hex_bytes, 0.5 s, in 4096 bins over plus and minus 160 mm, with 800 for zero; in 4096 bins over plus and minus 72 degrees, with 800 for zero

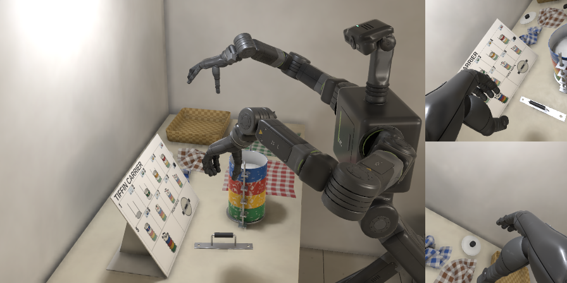R -34 581 1668, -25 97 6, -93 -26 25, 96, tips 15 -12 123, 21 106 124, 4 106 125, -13 107 122, -28 104 102. L 36 650 1121, 0 100 1, 78 0 -62, 45, tips 15 -17 124, 21 -77 125, 4 -77 125, -13 -77 121, -28 -79 109. Base. Camera 954, 0 44 90, 100 0 0

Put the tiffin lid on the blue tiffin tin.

7EA80780B80080080000080080080080080080080080080080080080080080080080F7F07FE8008008008658008008008008008008008008008008008008008008008B41A2958
